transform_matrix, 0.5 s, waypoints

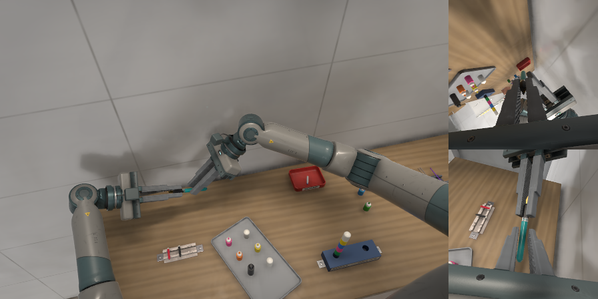R 659 123 131, 6 71 -70, 100 -9 0, 18. L 663 175 137, -8 -93 -36, 84 -26 47, 11. Base. Camera 108 246 928, 61 -26 -75, -43 -90 -4
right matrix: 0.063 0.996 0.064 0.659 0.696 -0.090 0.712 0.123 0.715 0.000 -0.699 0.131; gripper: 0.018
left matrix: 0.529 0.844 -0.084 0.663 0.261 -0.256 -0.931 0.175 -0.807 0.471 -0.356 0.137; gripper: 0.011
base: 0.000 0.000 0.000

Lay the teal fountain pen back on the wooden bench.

right matrix: 0.060 0.996 0.064 0.659 0.690 -0.088 0.719 0.122 0.722 0.001 -0.692 0.130; gripper: 0.000
left matrix: 0.529 0.845 -0.084 0.663 0.262 -0.256 -0.930 0.175 -0.807 0.470 -0.357 0.138; gripper: 0.000
